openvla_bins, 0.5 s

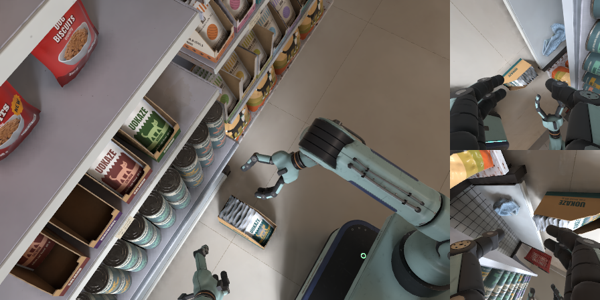R 102 105 1464, -75 37 55, 53 83 16, 80, tips 0 -52 177, 15 51 178, -15 51 178. L -40 355 1279, 7 -26 96, -43 -88 -20, 80, tips 0 52 177, 15 -50 178, -15 -50 178. Camera 1660, -5 -33 -94

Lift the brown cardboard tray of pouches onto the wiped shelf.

144 135 130 161 121 82 135 128 128 128 128 128 128 128 128 128 149 126 199 144 128 96 133 128 128 128 128 128 128 128 128 128
